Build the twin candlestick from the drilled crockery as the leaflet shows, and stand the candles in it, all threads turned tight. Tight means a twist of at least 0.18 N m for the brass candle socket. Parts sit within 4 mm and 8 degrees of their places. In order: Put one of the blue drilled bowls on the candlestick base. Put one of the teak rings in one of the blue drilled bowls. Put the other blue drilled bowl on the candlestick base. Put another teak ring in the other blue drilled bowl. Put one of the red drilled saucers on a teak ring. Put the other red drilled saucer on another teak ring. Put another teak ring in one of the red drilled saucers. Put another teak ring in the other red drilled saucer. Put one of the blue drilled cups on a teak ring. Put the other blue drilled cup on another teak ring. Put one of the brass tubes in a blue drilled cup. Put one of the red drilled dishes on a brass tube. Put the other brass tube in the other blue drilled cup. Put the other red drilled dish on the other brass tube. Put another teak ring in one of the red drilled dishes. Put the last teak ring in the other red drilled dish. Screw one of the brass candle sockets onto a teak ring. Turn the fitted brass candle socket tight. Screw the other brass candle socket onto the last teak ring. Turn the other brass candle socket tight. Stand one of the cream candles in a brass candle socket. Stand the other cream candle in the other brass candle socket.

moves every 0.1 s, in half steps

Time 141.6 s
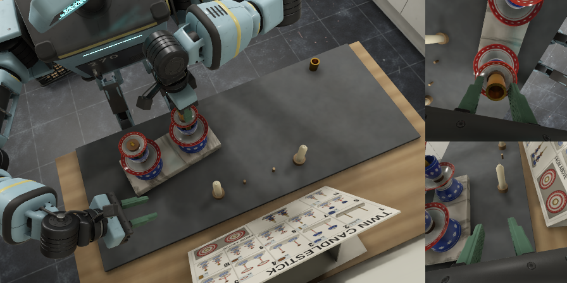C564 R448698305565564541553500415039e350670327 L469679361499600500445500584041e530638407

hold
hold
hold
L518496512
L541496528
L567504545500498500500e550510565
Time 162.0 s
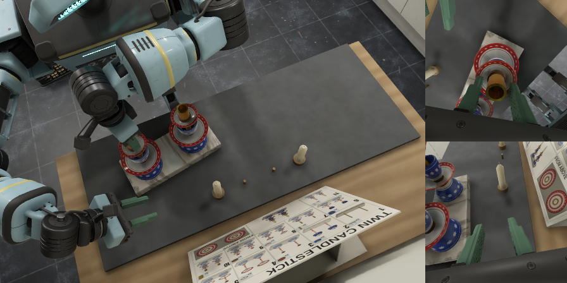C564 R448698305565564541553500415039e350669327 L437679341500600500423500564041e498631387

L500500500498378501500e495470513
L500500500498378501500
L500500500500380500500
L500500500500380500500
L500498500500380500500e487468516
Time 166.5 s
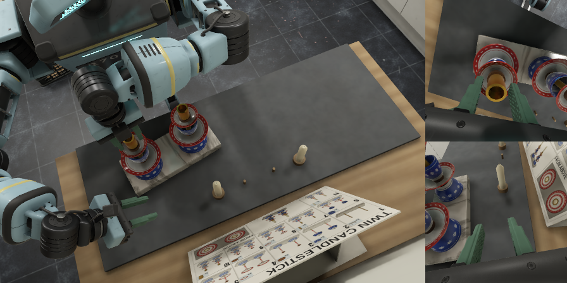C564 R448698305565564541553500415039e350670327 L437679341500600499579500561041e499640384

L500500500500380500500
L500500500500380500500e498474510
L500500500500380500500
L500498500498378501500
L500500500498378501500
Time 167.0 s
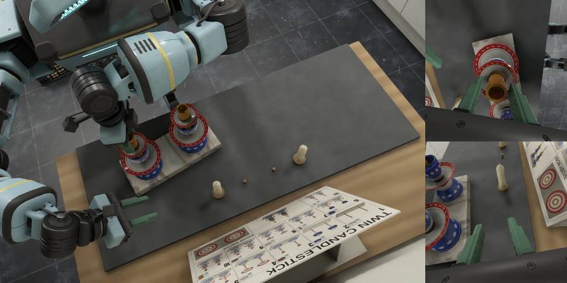C564 R448698305565564541553500415039e350670327 L437679341500600500491500600041e499634386

L500500500498380501500e497472512
L500500500498378501500
L500498500500378500500
L500500500500380500500
L500500500498378501500e491468515
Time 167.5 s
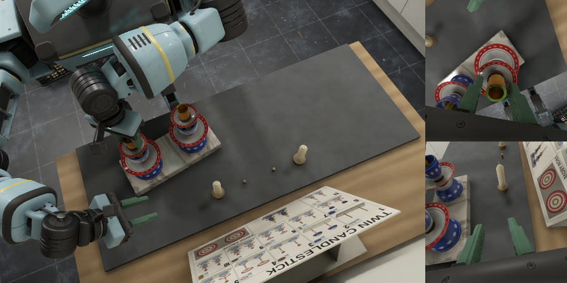C564 R448698305565564541553500415039e350670327 L437679341500600500403500524041e497627389

L501500502498380501500
L500498500500378500500
L500500500500378500500e482468514
L500500500500380500500
L500500500498388501460
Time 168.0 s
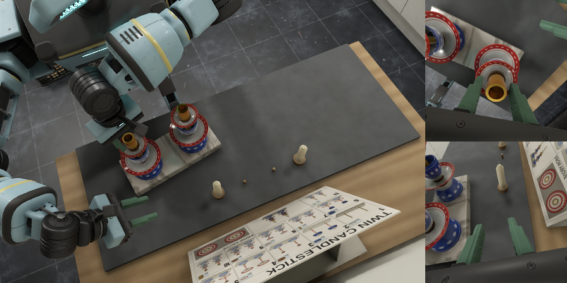C564 R448698305565564541553500415039e350669327 L437679341500600501428501431041e494619393

L500500500498428501500
L500500500500474500500
hold
L500500500500508500500
L500500500500550500500
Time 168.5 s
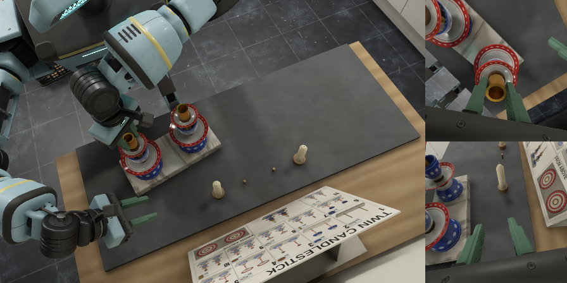C564 R448698305565564541553500415039e350669327 L437679341500600500448500414028e493617394

L500500500502596499500
L500500500502618499500
L500500500502620499500
L500500500502622499500
L500500500502620499500
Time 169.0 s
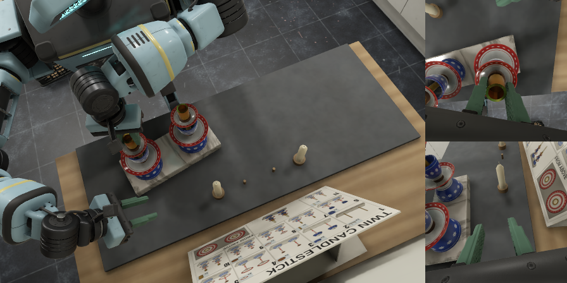C564 R448698305565564541553500415039e350669327 L437679341500600500400500506028e497625390

L500500500502622499500
L500500500500620500500
L500500500500620500500e504522489
L500500500500622500500
L500500500502622499500
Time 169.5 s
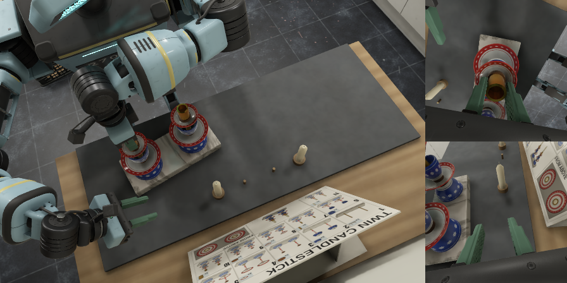C564 R448698305565564541553500415039e350669327 L437679341500600500462500592028e499633387

L500500500502622499500
L500500500500622500500
L500500500500622500500e501518493
L500500500502620499500
L500500500502622499500
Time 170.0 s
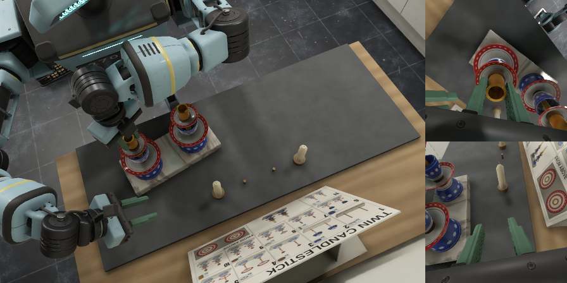C564 R448698305565564541553500415039e350670327 L437679341500600500567500574028e500639384

L500500500502620499500
L500500500502620499500
L500500500502620499500e498514494
L500500500502622499500
L500500500502622499500
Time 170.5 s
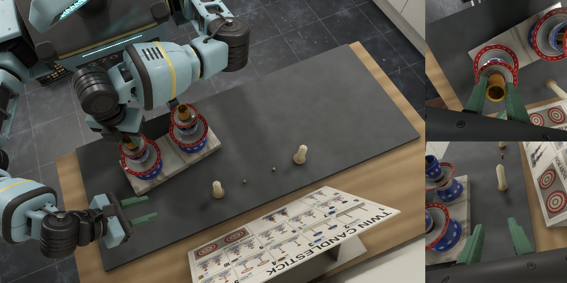C564 R448698305565564541553500415039e350669327 L437679341499600500596501472028e500644383

L500500500502614499513
L500500500500572500500
hold
hold
hold
hold
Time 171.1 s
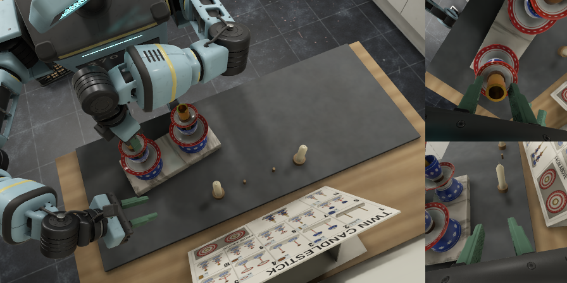C564 R448698305565564541553500415039e350669327 L437679341499600500576500435041e499647382

L500500500500450500500e501476506
L500500500500400500500
L500500500500382500500
L500502500500378500500e501482506
L500500500500378500500
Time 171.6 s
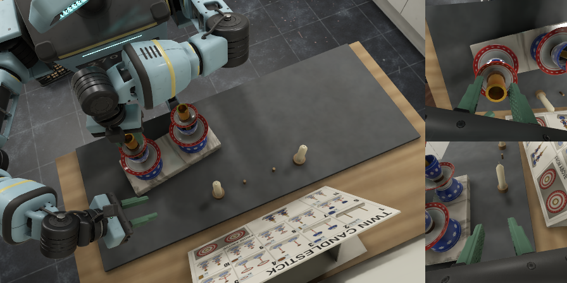C564 R448698305565564541553500415039e350669327 L437680341500600500598500520041e499641383

L500498500498378501500
L500500500498380501500e499478507
L500500500498380501500
L500498500500380500500e498474510
L500498500500378500500
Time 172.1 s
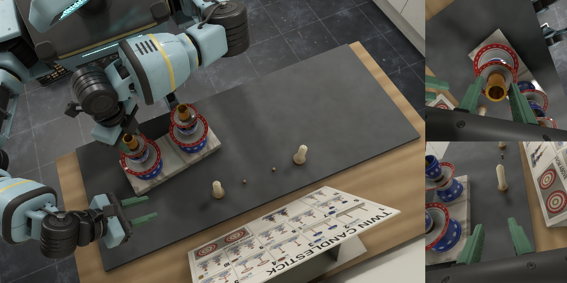C564 R448698305565564541553500415039e350669327 L437679341500600500525500597041e499635386

L500500500498380501500
L500502500498378501500e499474513
L500500500498378501500
L500498500500378500500
L500498500500380500500e490470513
